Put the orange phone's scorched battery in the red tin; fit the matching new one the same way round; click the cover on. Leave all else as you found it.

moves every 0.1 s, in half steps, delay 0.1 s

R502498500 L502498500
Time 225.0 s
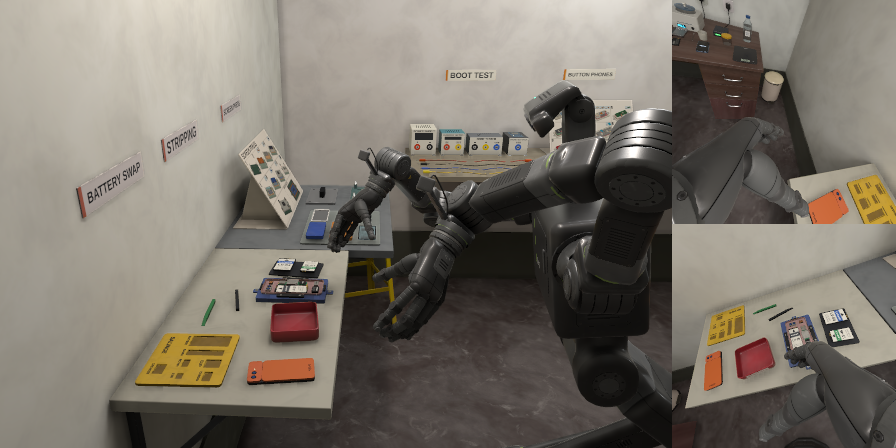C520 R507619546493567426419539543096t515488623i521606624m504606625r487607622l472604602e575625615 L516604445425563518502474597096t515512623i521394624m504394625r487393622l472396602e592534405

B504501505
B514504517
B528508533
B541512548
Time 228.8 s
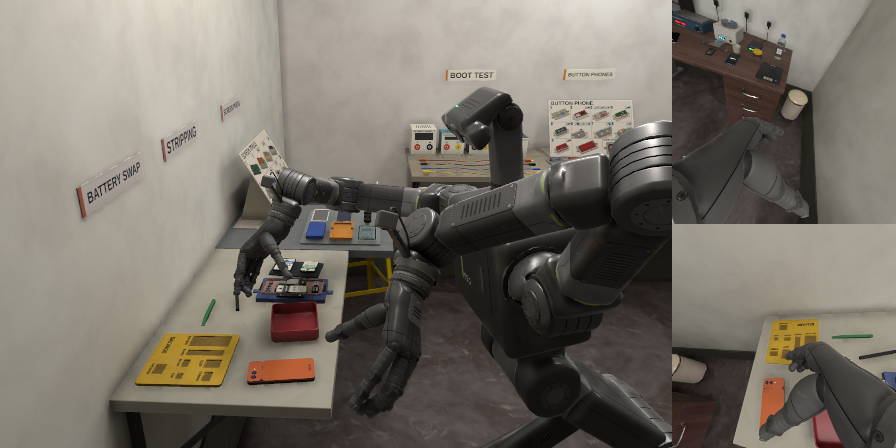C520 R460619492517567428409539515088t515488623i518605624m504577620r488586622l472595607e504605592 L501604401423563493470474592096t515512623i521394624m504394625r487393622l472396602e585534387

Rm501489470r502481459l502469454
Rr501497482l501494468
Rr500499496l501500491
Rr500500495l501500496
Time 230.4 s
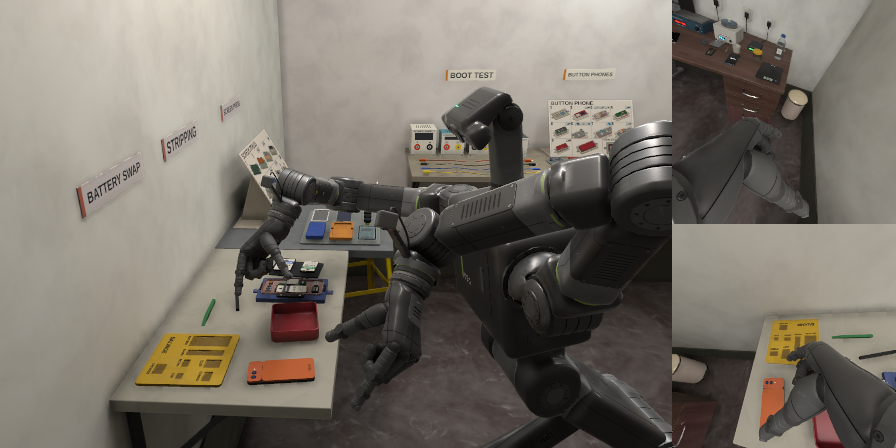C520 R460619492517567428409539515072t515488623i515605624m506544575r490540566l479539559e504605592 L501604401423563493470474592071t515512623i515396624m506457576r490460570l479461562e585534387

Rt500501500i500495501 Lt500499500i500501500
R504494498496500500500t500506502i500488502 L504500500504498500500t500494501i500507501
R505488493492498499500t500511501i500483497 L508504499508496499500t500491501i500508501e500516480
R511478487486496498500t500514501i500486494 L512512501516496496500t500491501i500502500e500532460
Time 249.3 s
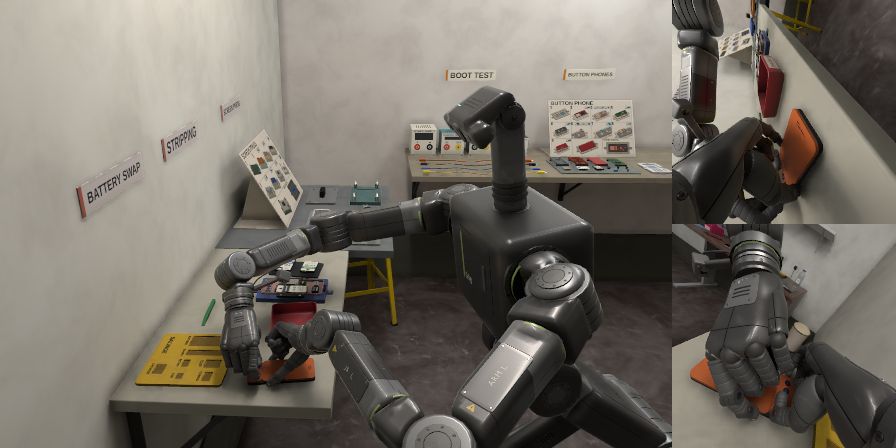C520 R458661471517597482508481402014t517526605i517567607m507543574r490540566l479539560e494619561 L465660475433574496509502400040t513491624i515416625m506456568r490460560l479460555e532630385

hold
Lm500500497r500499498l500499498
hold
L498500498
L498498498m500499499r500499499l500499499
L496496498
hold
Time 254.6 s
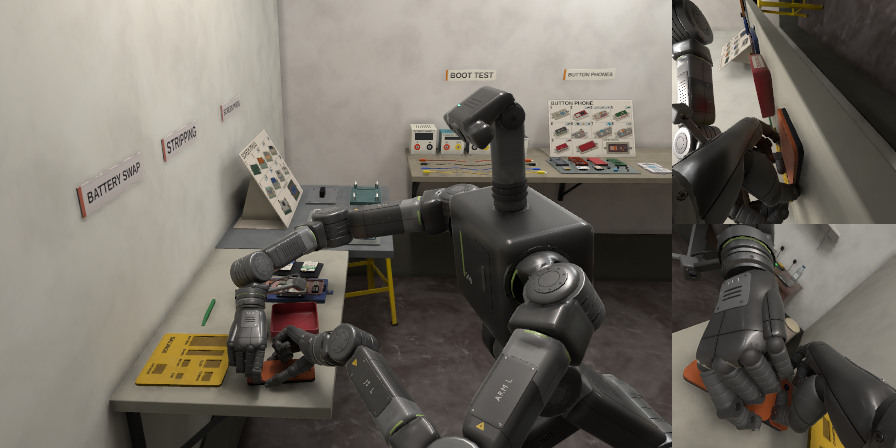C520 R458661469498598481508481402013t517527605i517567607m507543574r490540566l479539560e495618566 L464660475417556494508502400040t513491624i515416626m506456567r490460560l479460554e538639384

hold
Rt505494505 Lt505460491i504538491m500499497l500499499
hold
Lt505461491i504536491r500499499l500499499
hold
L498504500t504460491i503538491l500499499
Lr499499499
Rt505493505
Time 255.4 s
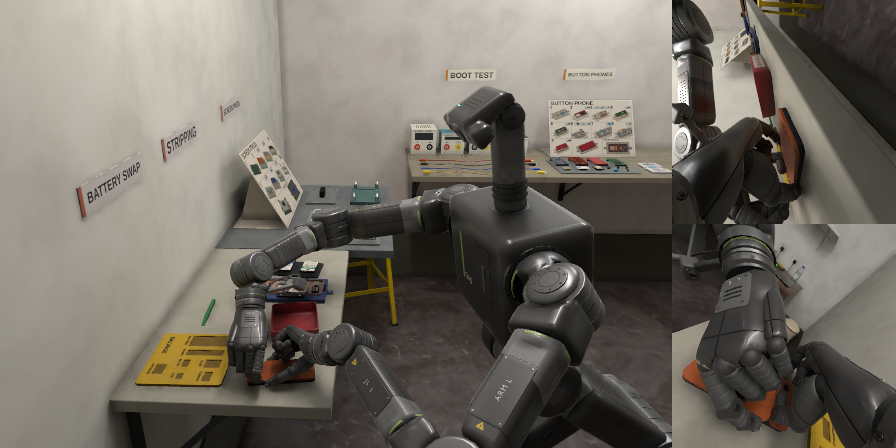C520 R458661469498598480508481402013t517527606i517567607m507543574r490540566l479539560e495619566 L464660475417556494508502400040t513491624i515417626m506455563r490458557l478459551e538639384

L496502500500500500500t506461492i505536492
Lt506462492i505535492
Lt505463492
L498504500t504462492i503536492
Lt504461491i503537491
hold
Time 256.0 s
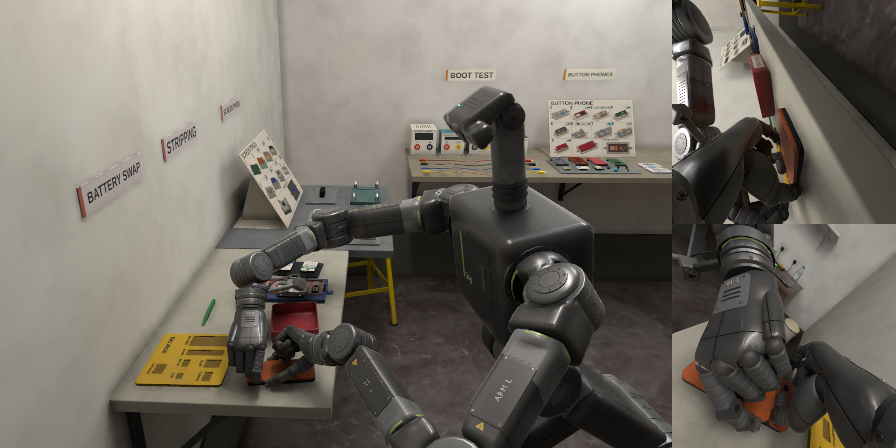C520 R458661469498598481508481402014t517526606i517567607m507543574r490540566l479539560e495619566 L464660475417555494508502400040t512491624i514417625m506455563r490457556l478458551e538639384

Lt505462492i504536492
hold
Lt505463493i505534493
hold
hold
hold
hold
R506544501 Lt505462492i504535492
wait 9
Rt504493504
hold
hold
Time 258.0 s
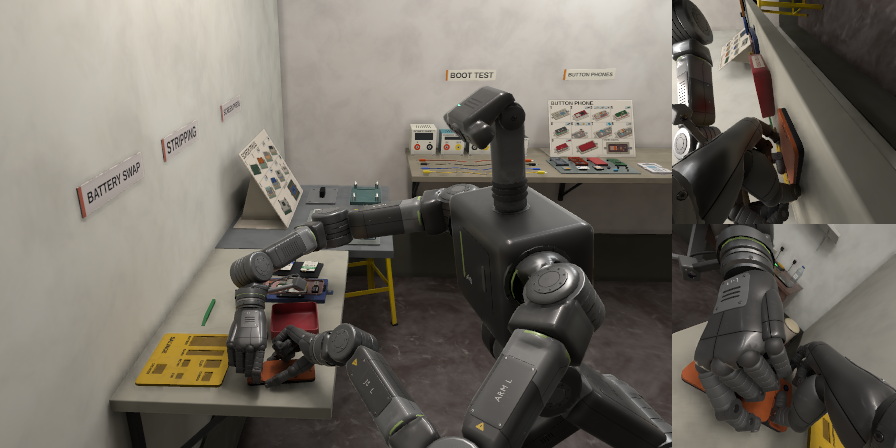C520 R458661469498598481508481402014t517526606i517567607m507543574r490540566l479539560e495618566 L464660475417555494508502400040t513492624i515416626m506455563r490457556l478458551e538639384

Rt504494504
Rt504495504
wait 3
Rt504496503
hold
hold
Rt503496503
hold
L498502500
L498492500
Rt504497502 L498480500
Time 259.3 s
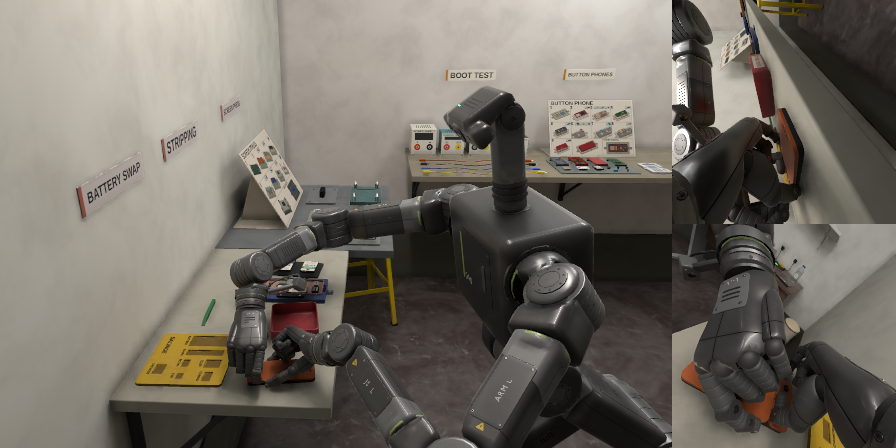C520 R458661469498598481508481402015t517526605i517567607m507543574r490540566l479539560e495618566 L464660475417555494508502400040t513492624i515416626m506455563r490457556l478458551e538639384

L500478500t504460491i503538491
Rt503497502 L504478502t502458490i503539490
hold
Rt502498502
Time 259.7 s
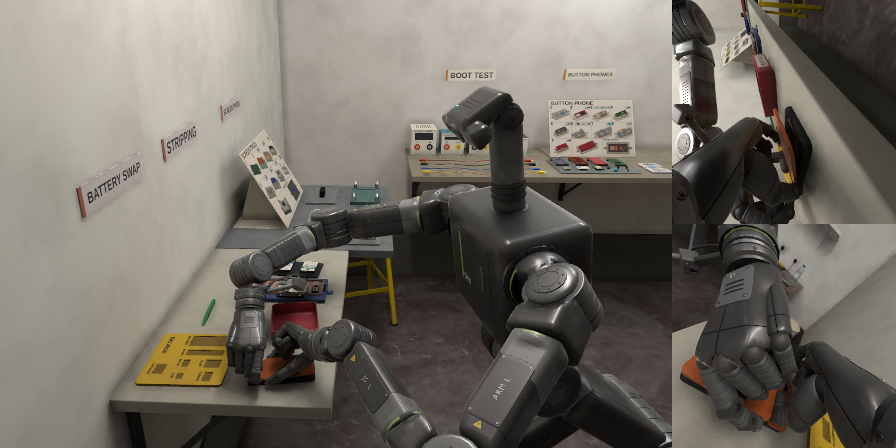C520 R458661469498598481508482402014t518526605i517567607m507543574r490540566l479539560e495618566 L465657475417556494508502400040t516491624i516416626m506455563r490457556l478458551e537637384

Li502540489
hold
hold
hold
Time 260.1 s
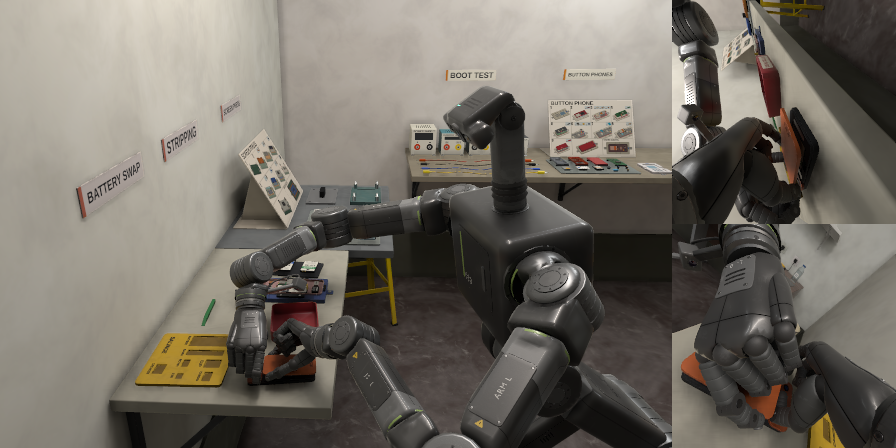C520 R458661469498598481508482402014t517526605i517567607m507543574r490540566l479539560e495618566 L465657475417556494508502400040t512491624i516416626m506455563r490457556l478458551e537637384

Lt506459490i503539490
L496504498t506460491i503538491
hold
Lt504461492i505536492
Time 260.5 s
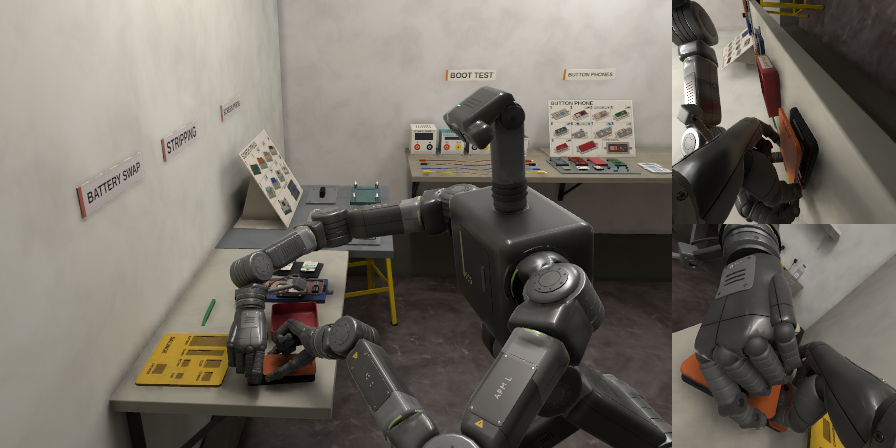C520 R458661469498598481508482402014t517526605i517567607m507543574r490540566l479539560e495618566 L465657475417556494508502400040t514491624i514416625m506455563r490457556l478458551e537637384

Lt502462492i505535492
Lt501463492
R506536501 L502500500500496500500t501464493i503534493
R506518503 L516500500500488500500t502465493i502533493
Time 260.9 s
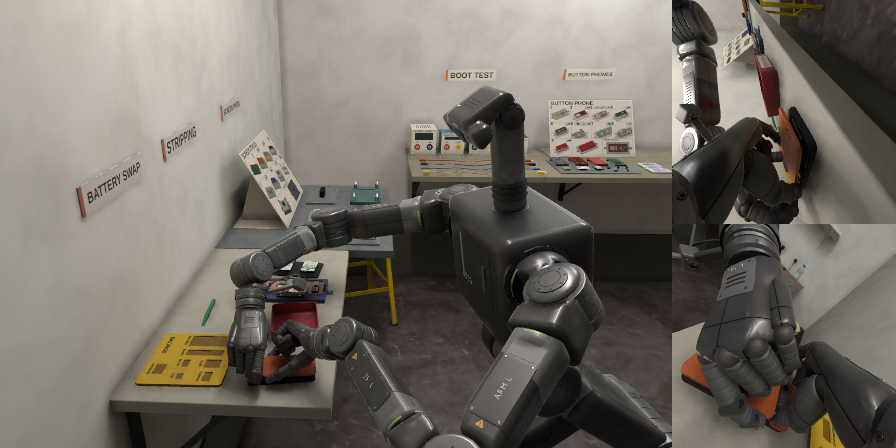C520 R458661469498598481508482402014t517526605i517567607m507543574r490540566l479539560e495618566 L465657475417556494508502400040t514491624i516416626m506455563r490457556l478458551e537637384

R506504503 L538500500500476498500t503466494i502532494
R506496501 L564498497498458498500
R506492501 L584494495498444500500t503467494i503531494
R508488501 L592490496498440500500e495564579
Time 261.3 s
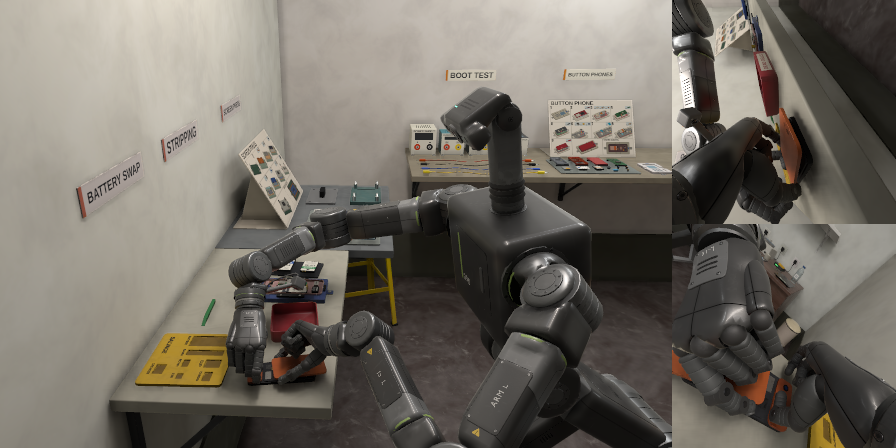C520 R458660469500598481508481402015t518526606i517567607m507543574r490540566l479539560e495618566 L472658474420556480526501403041t514491624i515416626m506455563r490457556l478458551e539644388

R508486501498500500500t499500500 L584492495498444500500e489552584
R512484503504500500500t498502499 L562496495498456500500e490536570
R521486506512500501500t497497499i499505500 L540502496498472500500
R535490510520500502500t497491501i499511500 L520508498
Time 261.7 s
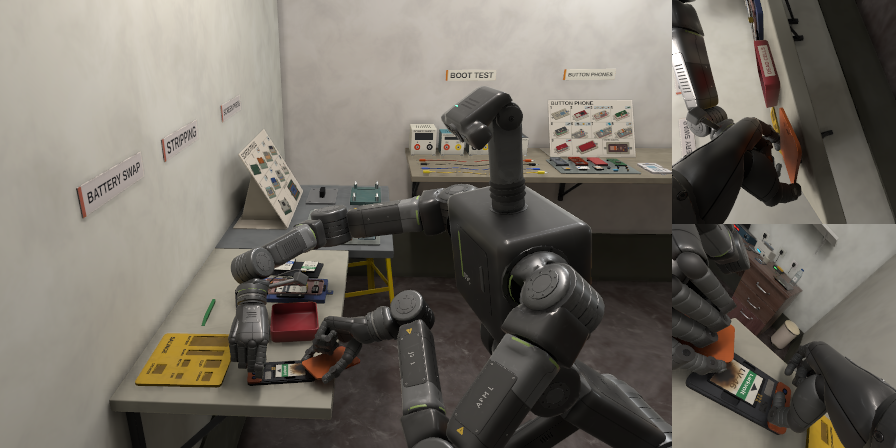C520 R460658469500598480508481402015t519525607i517567607m507543574r490540566l479539560e495617568 L489656471433556451559501420040t514491624i515416626m506455563r490457556l478458551e538655403

R546496513526500501500t497487506i498514506e492458501 L508514499
R548500513528500501500t498489507 L502514500500498498500
R542502512526500499500t499494505 L500514500
R531504511518500500500t499498502 L500514500500500500500
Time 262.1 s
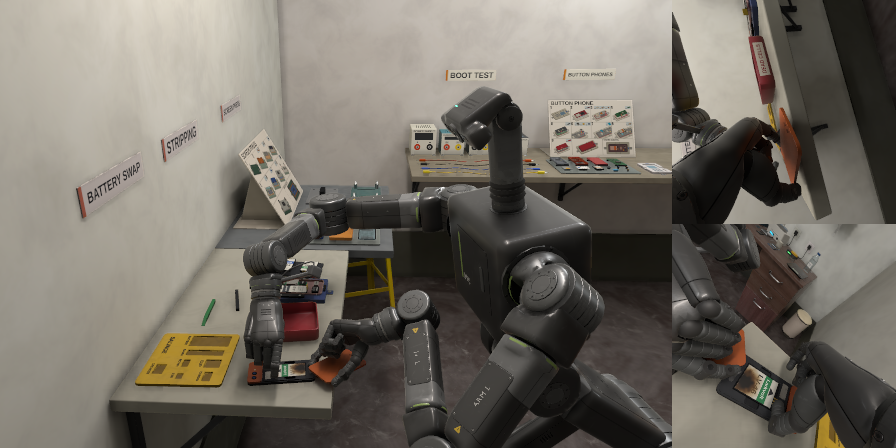C520 R468657472499600498508498400034t515513611i516581612m507543574r490540566l479539560e494609568 L491658471436556447564500423040t514491624i515416626m506455563r490457556l478458551e538658405

R519502508510500501500 L502516500
R508502503506500499500 Lt501468494
Rt501500500
hold
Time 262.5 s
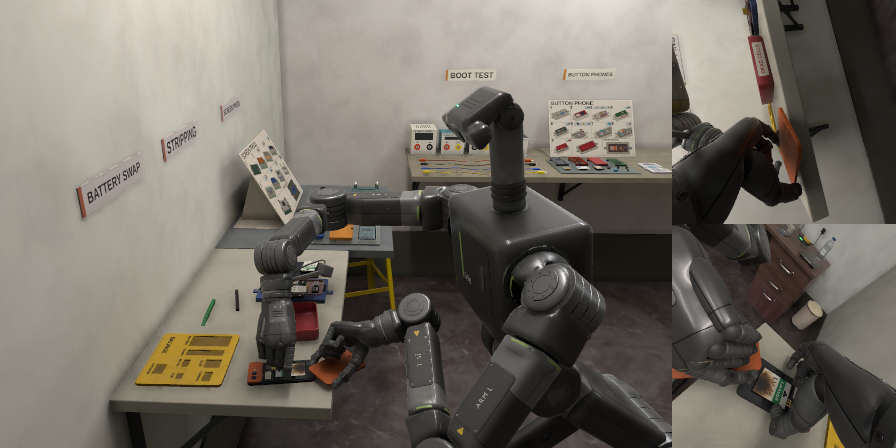C520 R472657474499600507508507401036t514511613i515582613m507543574r490540566l479539560e493606567 L491659471435555447564502423040t514491624i513416625m506455563r490457556l478458551e539658405

hold
R506508501
R512516501
R510518499
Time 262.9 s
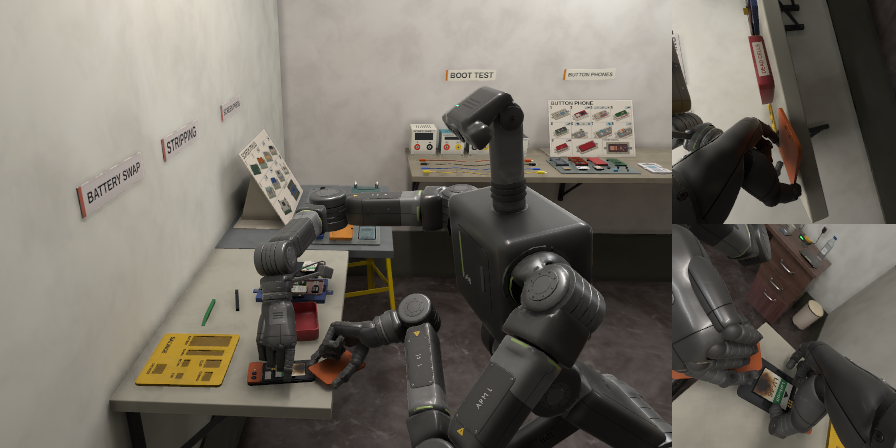C520 R473659474500600508508508401036t515511613i515582613m507543574r490540566l479539560e493607567 L491659471435555448564503423041t514492624i513416625m506455563r490457556l478458551e540658405

R504512500 Lt500468494
R502510500
R500508502t500502496i500497496
R500510502t501504494i501495494
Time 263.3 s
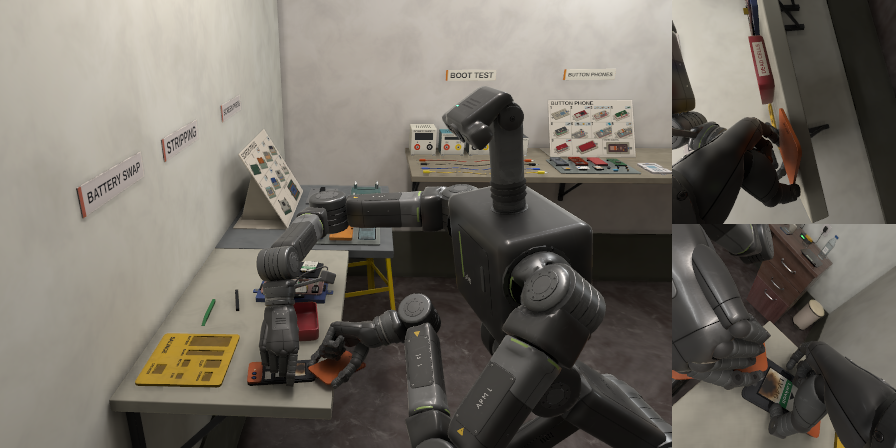C520 R474661474499600507508507401036t515512613i515582613m507543574r490540566l479539560e493608567 L491659471435555448564503423041t512492624i513416625m506455563r490457556l478458551e540658405

R500510502t501505495
R502504500t501504497i501496498
R502498500t500503500
Rt500505500i500495500m500500498r500500498l500500498
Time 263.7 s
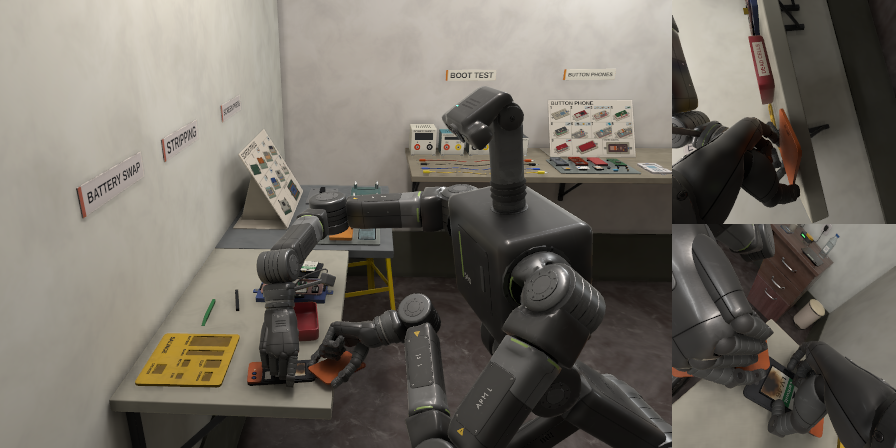C520 R474662474500600508508508401030t516516608i516578608m507543574r490540566l479539560e494609567 L491659471435555448564503423041t511492624i513416625m506455563r490457556l478458551e540658405

Rt500506499i500495499m500500497r500500497
Rt500507498i500495498m500500497r500500497l501500497
Ri501494498m500500497r500500497l501501498
Rt501508498i501493498r500501498
Rt501509497i501492497m500500498r500501498l500501499
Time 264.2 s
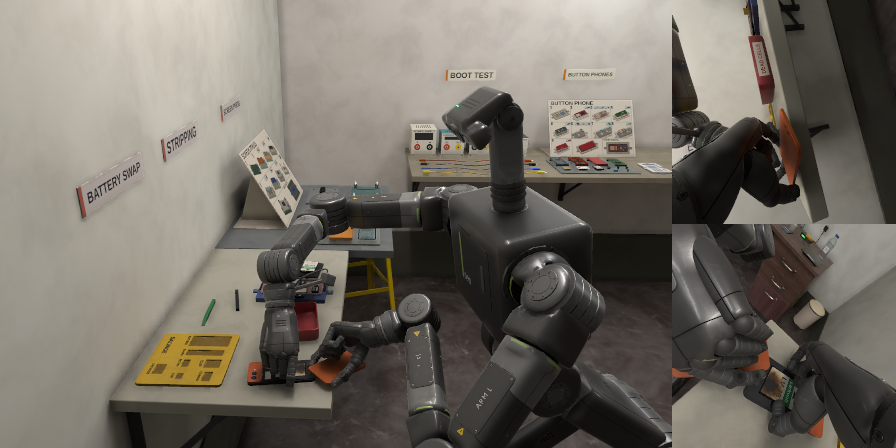C520 R474662474500600507508507401030t516516608i516578608m507543570r490540563l479539557e494609567 L491659471435555448564503423041t511492624i513416625m506455563r490457556l478458551e540658405

Rt501510497m500500498l500500499
R500498500502500502500i502491497l500500499
Rt501511497i502490497r500500499l500500499
R502496498502500500500i502489497m500500499r500501499
R502496498504500500500t500512497i501488497r500501498l500500499
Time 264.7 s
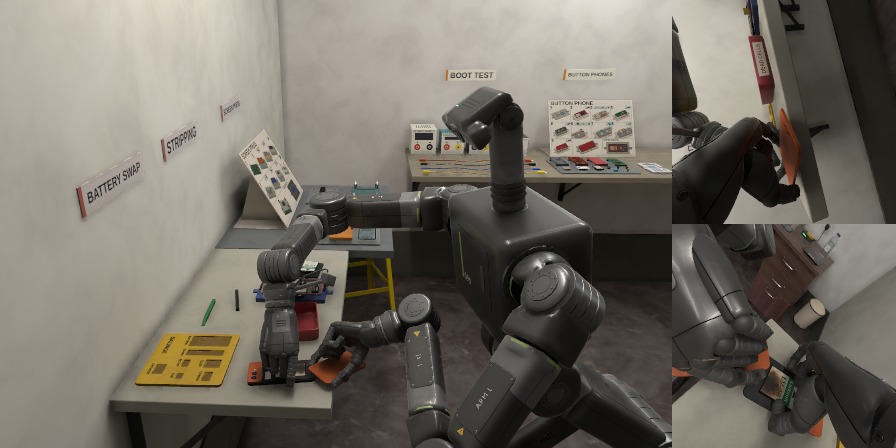C520 R474662474499600508508508401029t516516608i517578608m507543568r490541561l479540555e493609567 L491659471435555448564503423041t511492624i513416625m506455563r490457556l478458551e540658405

Rt500513496i501488496
R502496500504500502500i501487496m500501499
R502496500504500502500t501514495i502487496l500501499
R502494498506500501500t501515495i502486496m500500499
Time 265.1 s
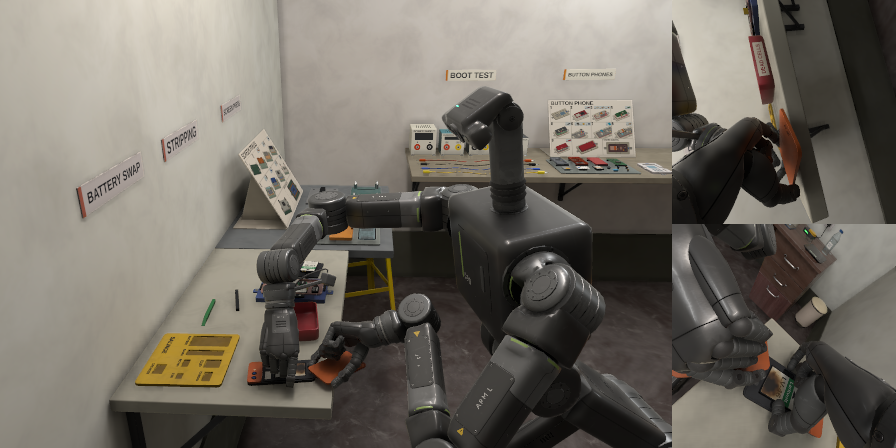C520 R474662474499599511508511401030t516516609i516578607m507544567r490542559l478540554e493608566 L491659471435555448564503423041t511492624i513416625m506455563r490457556l478458551e540658405

R502494498508500501500t501516495m500500499r499500499
R502494498508500501500t501516494i502485495m500500499
R502494500508500501500t501517494m500500499l501500499
R502494500506500501500t501518494i502484495m500500499r500500499
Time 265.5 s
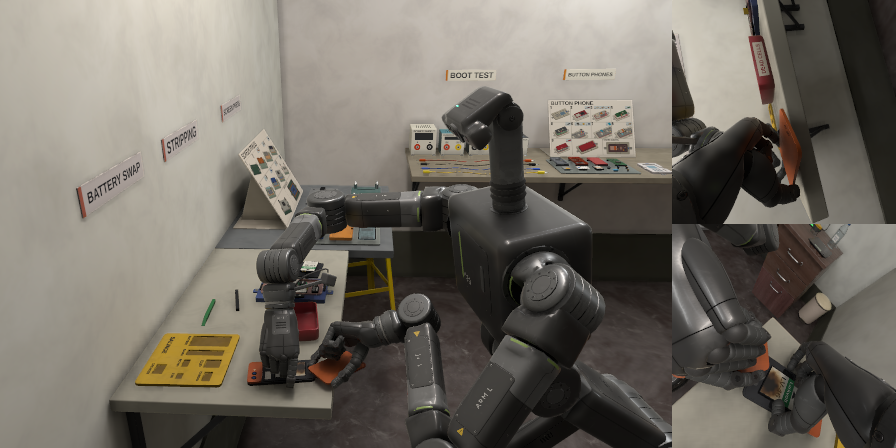C520 R474662474498599516508516402030t516516609i516578608m507544566r490542559l478541554e492607564 L491659471435555448564503423041t511492624i513417625m506455563r490457556l478458551e540658405

R502496500504500500500t501518493i503483494r500501499
R500496500502500500500t501519493i503482494m500500499r500501499l500500499
Ri503482493
Rt501520493i503481493m500501499r500500499
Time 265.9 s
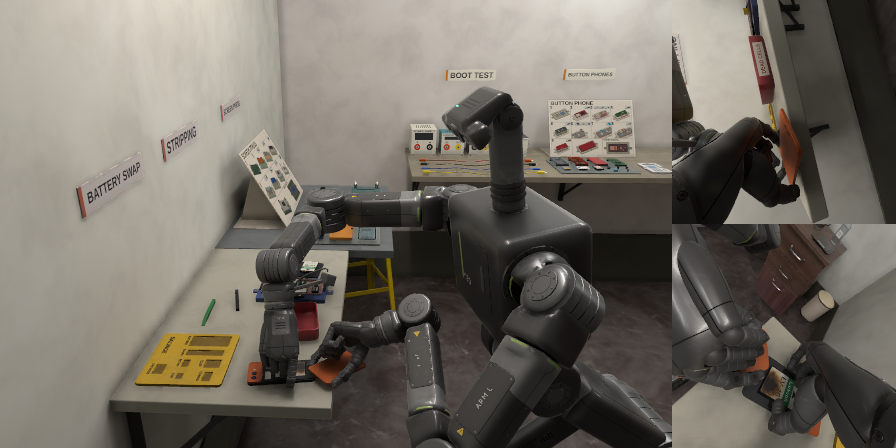C520 R474662474499598518509518402029t516517609i516578608m507544565r490542558l478541552e492606563 L491659471435555448564503423041t511492624i513416625m506455563r490457556l478458551e540658405

Rt501520492i503480492r500500499
Rt501521492m500501499l500501499
Rt500517494i502484494m500500499
R502498500494500501500t500506499i501494499m500499500l501500500e501496508
R502498500488500499500t500500499i500499500l500499501
R500498502480500498500m500500501
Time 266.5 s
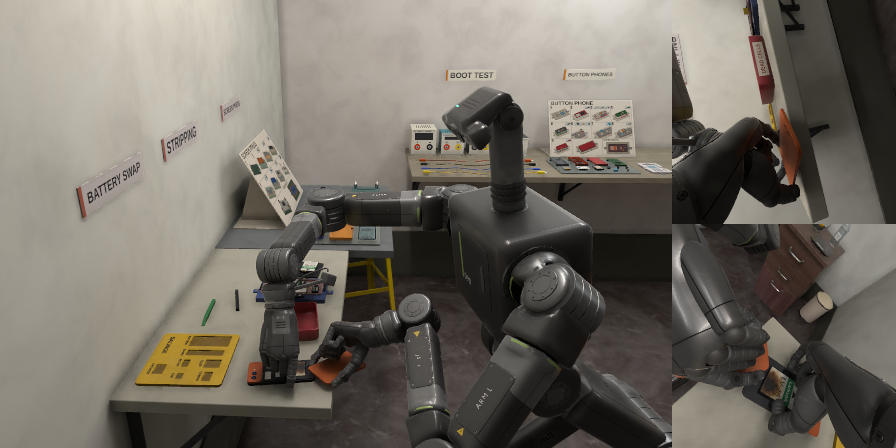C520 R474661474498599516509516402030t516516609i516578608m507545564r490542557l478541552e492605563 L491659471435555448564503423041t511492624i513416625m506455563r490457556l478458551e540658405

R500498502474500497500t500501500 Lt501468495i506531495
R502498502474500497500i500501500
R502498502482500498500
R501496506496500498500
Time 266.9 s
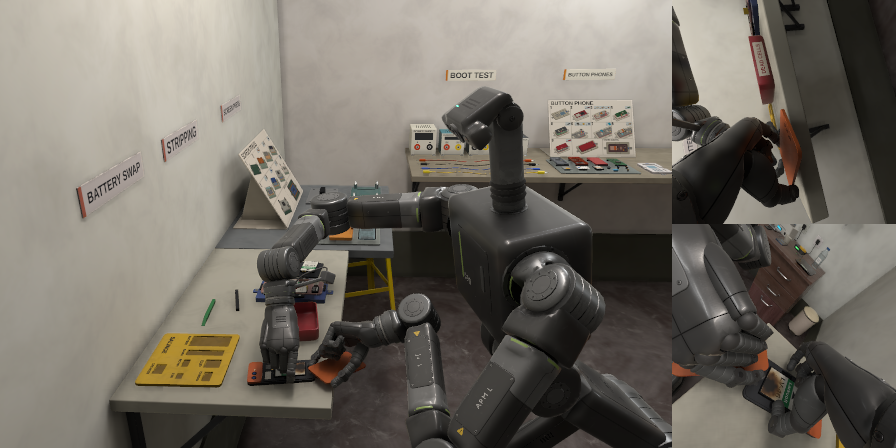C520 R474661474500600498509498400031t516515609i516577608m507545564r490542557l478541552e495610570 L491659471435555448564503423041t509492624i513417625m506455563r490457556l478458551e540658405

R501496510506500499500t500499500i500499499m500499510r500498509l501498507
R501500508508502501500t499502500i500496499m500499509
R502506504t500504499i501494498m500499505r500499505l501499504 Lt505467495
R502506502t500499500i500499500m500500503r500500503l501500502
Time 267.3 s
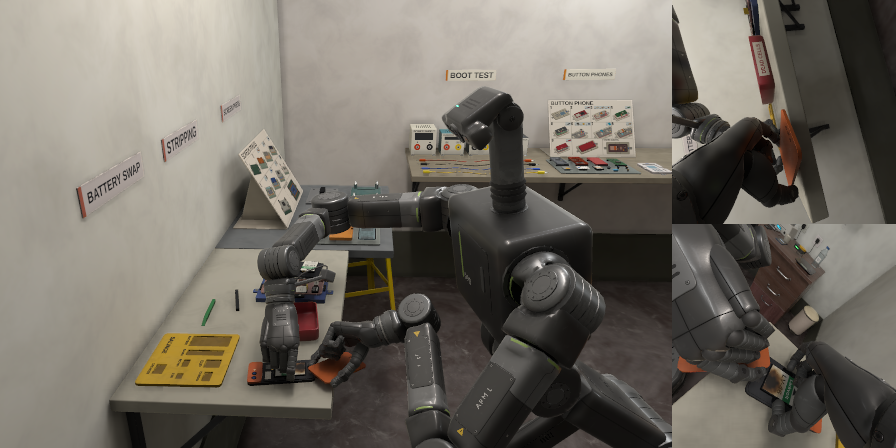C520 R474661475500600501508501400028t516516609i516575607m507544573r490540564l478539558e495610572 L491659471435555448564503423041t509492624i513417625m506455563r490457556l478458551e540658405

R500504500t500504498i500496499m499500500r500500499l501501500
R500504500t500499498i499503501m500500502r500500502l500500501
Rt501502499i501496501m500500501l500500501
Rt501504499i500501501
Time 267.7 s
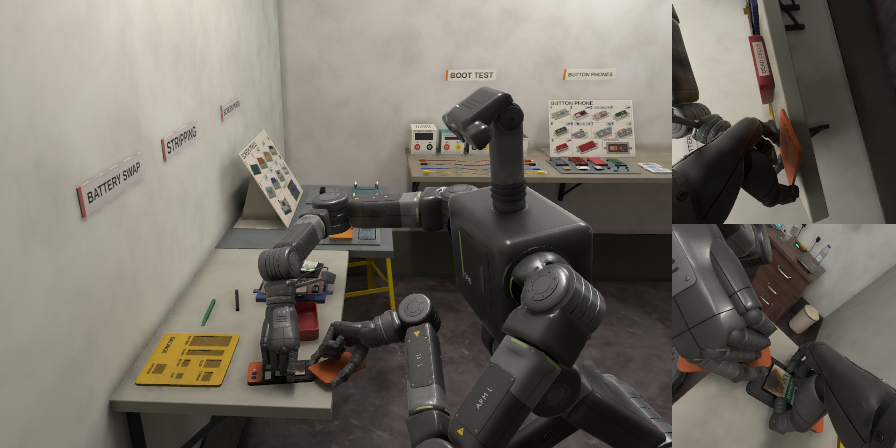C520 R474662475500600501508501400024t515519606i517574607m506543574r490540565l479539559e495611572 L491659471435555448564503423041t510492624i513416625m506455563r490457556l478458551e540658405

Rt501504500
Rt500501500i499500500
Rt500503499i500495499m500500499r500500499l500500499
Rt501508498i502490497m500500497r500500497l501500497
Rt501512497i502487496
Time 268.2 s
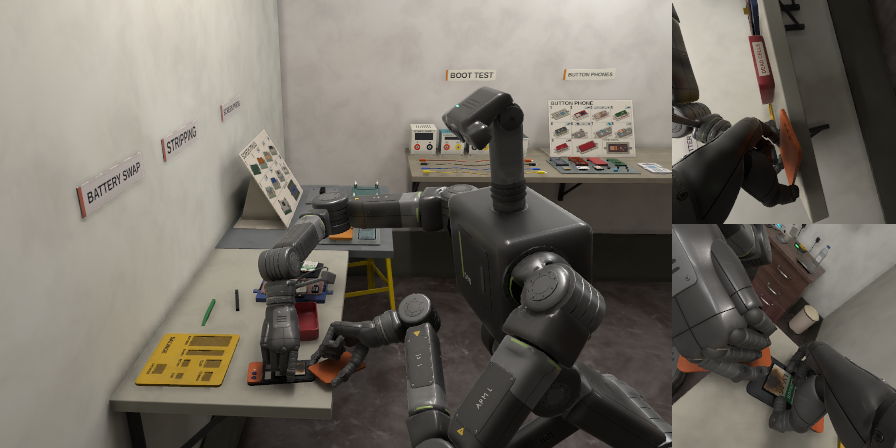C520 R474662475500600501508501400023t516520607i517573607m506543574r490541566l478539559e495611572 L491659471435555448564503423041t510492624i513416625m506455563r490457556l478458551e540658405

R500500502500498500500m500500497r500500497
Rt501513496i502486495m500500497r500500497l501501497
R500500502500500500500m500500497
Ri502486495m500500497r500500497
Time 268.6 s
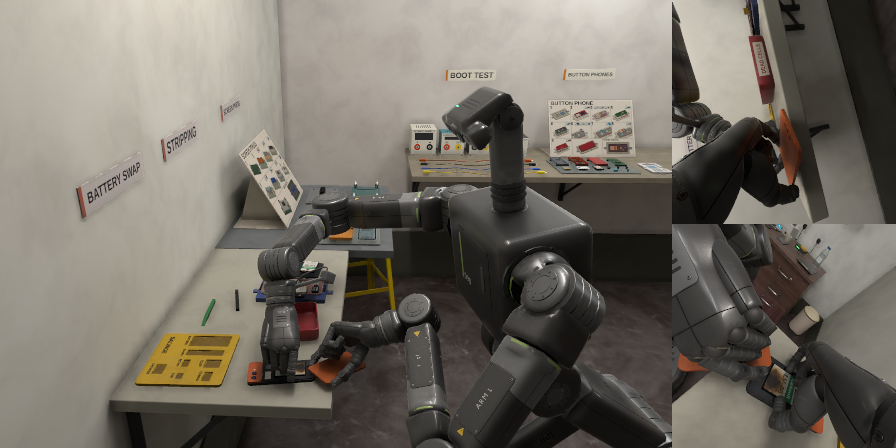C520 R474662475500600500509500400023t516520607i517572607m506543570r490540562l479539556e495611572 L491659471435555448564503423041t510492624i513416625m506455563r490457556l478458551e540658405

Rm500500497r500500497l500500498
hold
Rm500500497r500501497l500500498
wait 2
R500498500m500501498r500501499l500501499
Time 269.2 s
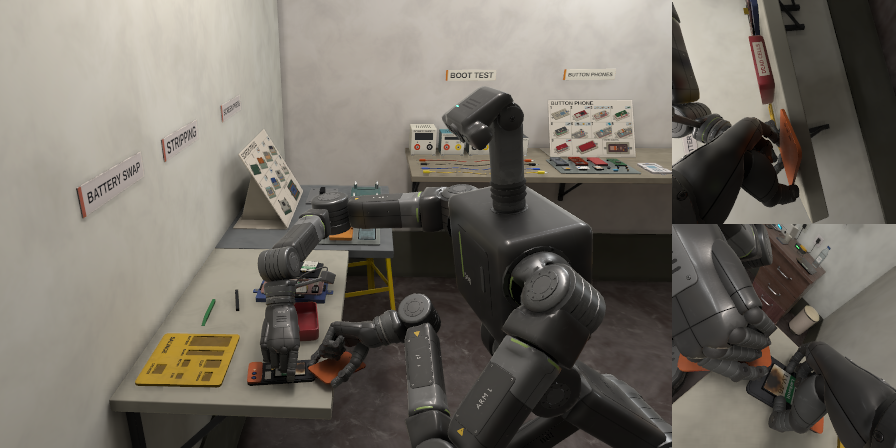C520 R474662475500600500509500400023t516520607i517572607m507544565r490541557l479540552e495611572 L491659471435555448564503423041t510492624i513416625m506455563r490457556l478458551e540658405

R500496500
hold
R500492500m500501499r499501499l500501499
R500490500
R498486500
R496480500 Lt505467495
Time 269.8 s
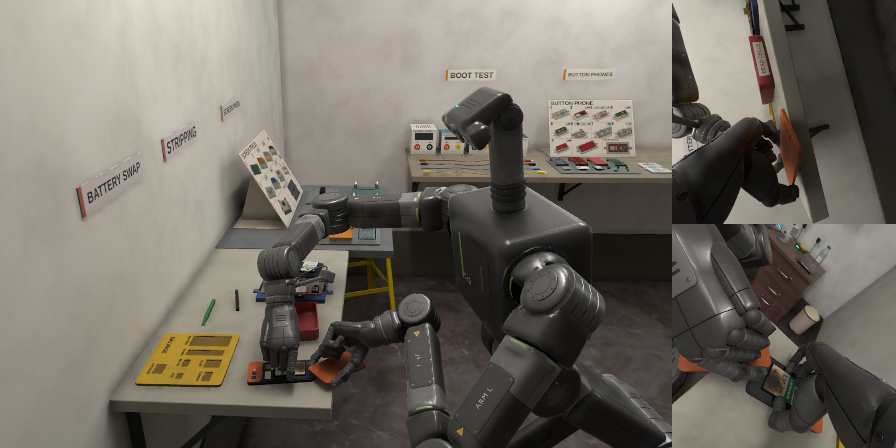C520 R474661475500600501508501400023t517520607i517572608m506545563r490543556l478542551e495611572 L491659471435555448564503423041t510492624i513416625m506455563r490457556l478458551e540658405

R496478500
R499476506500502500500 L500506498
R502472514500506500500 L500500498
R501462532500514500500 L502494500
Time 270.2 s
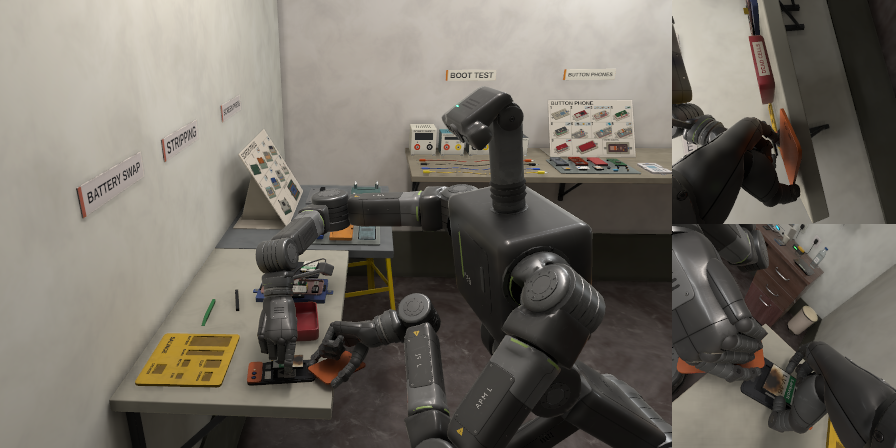C520 R473657476500600500507500400023t517520607i517572608m506545563r490543556l478542551e495609572 L491659471435555448564503423041t512492624i514416625m506455563r490457556l478458551e539658405

R500454552500522500500e518468554 L502492500
R500456576500532500500e533466577 L502494498
R502466596500542500500e546472594 L503496494
R502484608500546500500e559484600 L504496485
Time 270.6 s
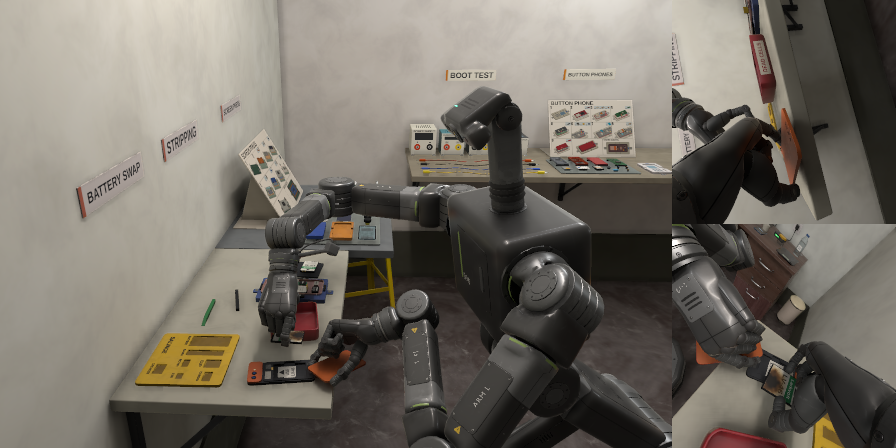C520 R473648489500600500488500401023t517520607i517572608m506545563r490543556l478542551e499603583 L491658470436556447564501423040t511491624i517416626m506455563r490457556l478458551e538657405

R502502610500548498500e567494597 L504498481
R501514600500544498500e565500581 L502498478500502500500
R501520582500536500500e560504566 L502498480t506468495i501531494
R500516554500524500500 L502498482
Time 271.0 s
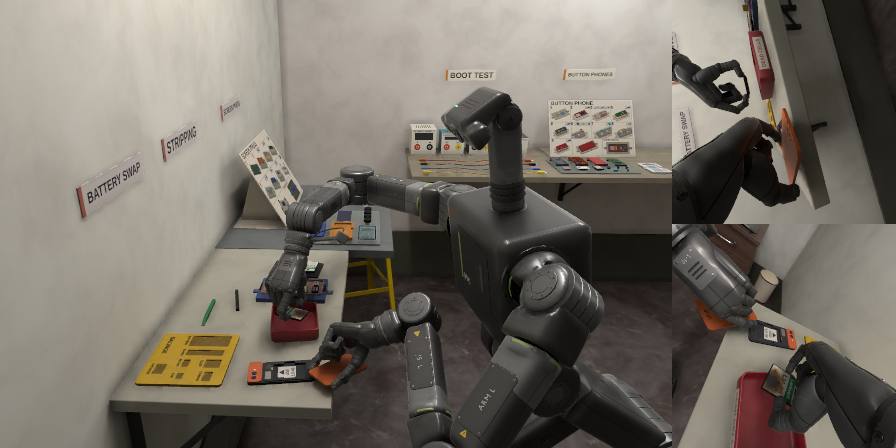C520 R473649511500600499457499410023t517520607i517572608m506545563r490543556l478542551e513601603 L491657467436556448563500423040t511491624i517416626m506455563r490457556l478458551e540657402

R502514534502516500500 L503498488
R502510514
R500502504 L502498496
Rt499513495
